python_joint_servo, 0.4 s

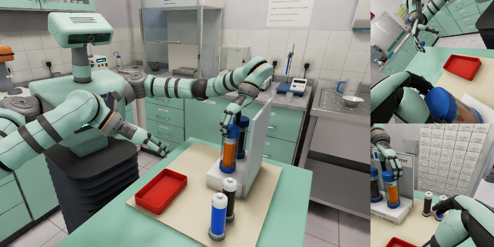R joints 76 57 -41 123 -137 82 -116, 478 -34 216, -6 60 -80, 100 10 0, 81, tips 13 -10 103, 18 89 104, 3 90 105. L joints 87 45 -32 52 149 -132 -15, 594 202 220, -1 -1 -100, 8 100 -1, 56, tips 13 -4 105, 18 -73 105, 4 -74 105. Torso joints 223. Base. Camera 903 -377 536, -60 68 -42, 75 66 0
right.servo_j([1.320, 0.990, -0.716, 2.141, -2.384, 1.437, -2.022])
right.gripper.move(0.081)
right.move_thumb(0.013, -0.010, 0.103)
right.move_index(0.018, 0.089, 0.104)
right.move_middle(0.003, 0.090, 0.105)
left.servo_j([1.520, 0.781, -0.550, 0.912, 2.593, -2.298, -0.262])
left.gripper.move(0.056)
left.move_thumb(0.013, -0.004, 0.105)
left.move_index(0.018, -0.073, 0.105)
left.move_middle(0.004, -0.074, 0.105)
torso.move(0.223)
base.move(0.000, 0.000, 0.000)

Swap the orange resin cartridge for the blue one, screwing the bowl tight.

right.servo_j([1.321, 0.991, -0.715, 2.143, -2.383, 1.438, -2.021])
left.servo_j([1.513, 0.794, -0.556, 0.945, 2.566, -2.263, -0.242])
left.gripper.move(0.037)
left.move_thumb(0.014, -0.026, 0.102)
left.move_index(0.017, -0.058, 0.104)
left.move_middle(0.004, -0.066, 0.104)
